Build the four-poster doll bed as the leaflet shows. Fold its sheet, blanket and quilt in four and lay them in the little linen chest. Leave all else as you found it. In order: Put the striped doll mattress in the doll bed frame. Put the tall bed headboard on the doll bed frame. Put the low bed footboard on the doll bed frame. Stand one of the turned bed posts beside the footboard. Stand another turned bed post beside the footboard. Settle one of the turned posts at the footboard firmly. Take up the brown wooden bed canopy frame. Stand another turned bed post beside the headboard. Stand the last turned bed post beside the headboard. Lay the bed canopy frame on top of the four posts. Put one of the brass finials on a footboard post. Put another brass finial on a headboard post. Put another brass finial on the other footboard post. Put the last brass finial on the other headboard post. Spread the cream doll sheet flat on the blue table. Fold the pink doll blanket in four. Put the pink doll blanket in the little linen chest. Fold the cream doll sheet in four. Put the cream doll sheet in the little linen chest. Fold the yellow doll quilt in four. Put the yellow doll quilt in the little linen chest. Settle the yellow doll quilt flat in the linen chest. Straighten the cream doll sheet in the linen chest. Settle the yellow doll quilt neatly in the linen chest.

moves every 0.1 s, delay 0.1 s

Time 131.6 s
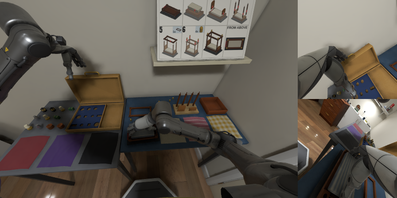C546 R489649322499599512401500488104t506471624i524625628m506624628r489623627e592627293 L411568365500600500506500400104t509510633i525388635m507387635r489387631e362569289 E496545

Rt500498499i500500499m500501499
Rt500497497i500500499m500501499r500500499
Rt500496494i500503497m500504496r500503497
Rt500496494i500509493m500509493r500508493
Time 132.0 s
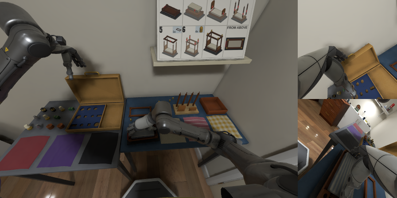C546 R489649322499599512401501488104t506468621i525626626m506626626r489625625e591627293 L411568365500600500506500400104t509510633i525388635m507387635r489387631e362569289 E496545

Rr500508493
Rt500500499r500508493
Rt500502501i500501499
Rm500501500r500502498
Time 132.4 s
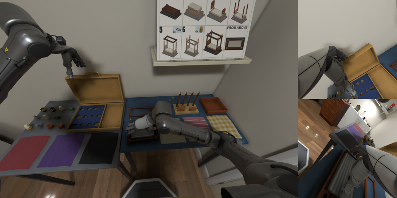C546 R489649322499599512401501488104t506467619i525634620m507634620r489635616e591627293 L411568365500600500506500400104t509510633i525388635m507387635r489387631e362569289 E496545

hold
hold
R501491499
R501482499
R505475501500501500500
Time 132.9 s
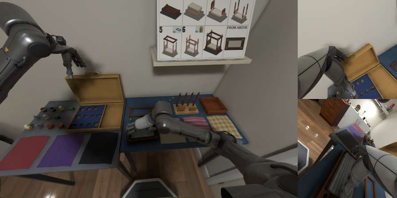C546 R489647322499599512401501488104t506468620i525634620m507635620r489635616e591626295 L411568365500600500506500400104t509510633i525388635m507387635r489387631e362569289 E496545

R510472503499504500500
R519476506498508500500
R526481509498511500500
R530485510498513500500
